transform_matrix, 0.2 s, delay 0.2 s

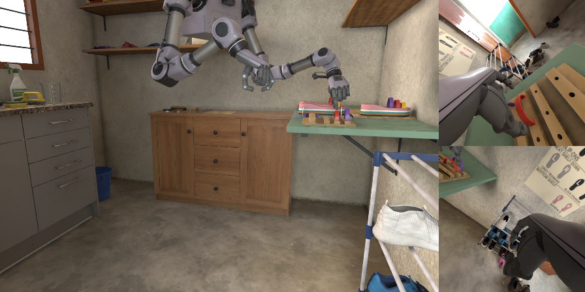R 439 -300 1016, 0 0 -100, 94 34 0, 12, tips 15 27 108, 23 65 110, 5 44 74, -11 40 66, -27 38 59. L 557 198 943, 17 5 -98, -45 89 -3, 54, tips 15 1 124, 25 -93 126, 5 -43 74, -11 -40 66, -27 -37 60. Base. Camera 928 -1146 1049, -59 78 -22, 79 61 0
right matrix: -0.340 0.941 -0.002 0.439 0.941 0.340 0.000 -0.300 0.000 -0.002 -1.000 1.016; gripper: 0.012; thumb: 0.015 0.027 0.108; index: 0.023 0.065 0.110; middle: 0.005 0.044 0.074; ring: -0.011 0.040 0.066; little: -0.027 0.038 0.059
left matrix: -0.876 -0.452 0.167 0.557 -0.451 0.891 0.048 0.198 -0.171 -0.033 -0.985 0.943; gripper: 0.054; thumb: 0.015 0.001 0.124; index: 0.025 -0.093 0.126; middle: 0.005 -0.043 0.074; ring: -0.011 -0.040 0.066; little: -0.027 -0.037 0.060
base: 0.000 0.000 0.000

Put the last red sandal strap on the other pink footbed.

right matrix: -0.341 0.940 -0.001 0.440 0.940 0.341 0.001 -0.300 0.001 0.000 -1.000 1.016; little: -0.027 0.037 0.059
left matrix: -0.876 -0.452 0.169 0.558 -0.451 0.891 0.048 0.198 -0.172 -0.035 -0.984 0.939; index: 0.024 -0.093 0.126; middle: 0.005 -0.044 0.074; little: -0.027 -0.038 0.060
